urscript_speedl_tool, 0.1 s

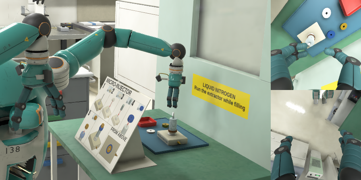R -239 371 1074, 0 100 0, 60 0 80, 126, tips 0 -75 146, 12 74 147, -12 74 147. L 182 540 1774, 0 100 0, 25 0 97, 40, tips 0 29 130, 12 -28 131, -12 -28 131. Base. Camera 696, 1 26 97, 100 -3 0

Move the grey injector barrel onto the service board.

speedl(in_tool([0.000, 0.000, 0.000, 0.00, 0.00, 0.00]), a=5) # right
rq_move(0) # right
set_thumb([0.000, 0.000, 0.000]) # right
set_index([0.000, 0.000, 0.000]) # right
set_middle([0.000, 0.000, 0.000]) # right
speedl(in_tool([-0.004, -0.056, 0.018, -0.02, -0.02, -0.57]), a=5) # left
rq_move(174) # left
set_thumb([0.000, 0.000, 0.000]) # left
set_index([0.000, 0.000, 0.000]) # left
set_middle([0.000, 0.000, 0.000]) # left
set_base([0.000, 0.000, 0.00])
